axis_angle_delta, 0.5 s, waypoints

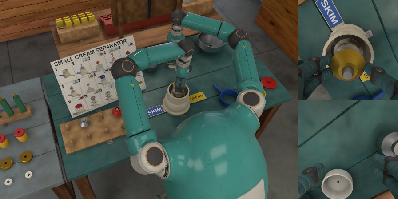R 609 -235 124, 0 0 -100, 63 77 -1, 80, tips 0 -49 145, 12 48 146, -12 48 147. L 394 -124 153, -1 0 -100, 77 -64 -1, 50, tips 0 34 146, 12 -34 146, -12 -32 147. Base. Camera -264 448 1174, 51 -31 -80, -50 -87 2

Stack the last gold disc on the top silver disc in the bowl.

right position: 0.0 0.0 0.0; gripper: 8.0; thumb: 0.0 0.0 0.0; index: 0.0 0.0 0.0; middle: 0.0 0.0 0.0
left position: 0.0 0.0 -2.6; gripper: 3.6; thumb: 0.0 -0.6 -0.1; index: 0.0 0.5 -0.1; middle: 0.0 0.5 -0.1
base: 0.0 0.0 0.0
